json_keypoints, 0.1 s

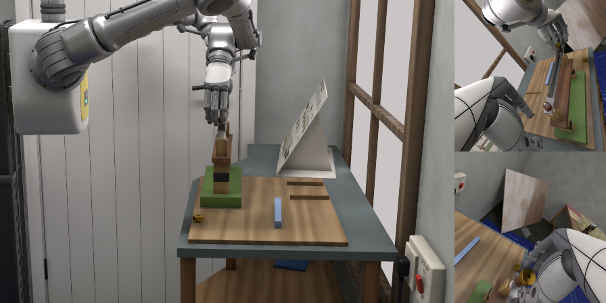R 489 -106 254, 0 1 -100, -30 -96 0, 33, tips 15 26 134, 25 76 136, 6 75 135, -11 75 131. L 525 202 305, 0 0 -100, -50 87 0, 20, tips 14 -26 134, 16 -76 135, 7 -47 80, -11 -43 71. Camera 232 -1849 609, 15 96 -25, 99 -15 1
{"right": {"points": [489.2, -106.5, 374.3, 496.5, -80.6, 254.4, 480.9, -131.1, 254.2], "thumb": [14.6, 26.3, 134.1], "index": [24.9, 75.6, 135.7], "middle": [6.0, 75.2, 135.4], "ring": [-10.9, 75.5, 131.0]}, "left": {"points": [524.9, 201.9, 425.3, 514.8, 219.1, 305.3, 534.8, 184.4, 305.3], "thumb": [14.5, -25.6, 133.7], "index": [16.4, -76.5, 135.1], "middle": [7.0, -47.2, 79.8], "ring": [-10.6, -43.3, 71.3]}}

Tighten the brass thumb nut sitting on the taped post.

{"right": {"points": [488.2, -106.4, 375.8, 483.0, -80.7, 255.7, 493.4, -132.7, 255.9], "thumb": [14.2, 26.2, 134.0], "middle": [6.0, 75.6, 135.3]}, "left": {"points": [524.1, 202.3, 425.7, 514.0, 219.6, 305.7, 534.2, 184.7, 305.8], "thumb": [14.7, -26.2, 133.8], "index": [16.2, -76.0, 135.0], "middle": [6.9, -47.4, 80.0], "ring": [-10.7, -43.3, 71.4]}}
